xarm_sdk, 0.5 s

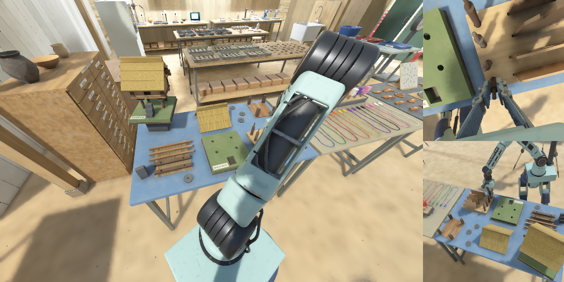R 193 -482 57, 1 -1 -100, -39 -92 0, 16. Base. Head -39 47. Camera -18 85 652, 53 -43 -73, -63 -78 0
arm.set_servo_cartesian([193.3, -482.1, 57.1, 180.0, -0.7, -23.1])
arm.set_gripper_position(101)
base.move(0.0, 0.0, 0.0)
head.move(-38.7, 46.7)

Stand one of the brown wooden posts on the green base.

arm.set_servo_cartesian([197.2, -478.9, 93.7, 179.9, -0.7, -23.2])
arm.set_gripper_position(0)
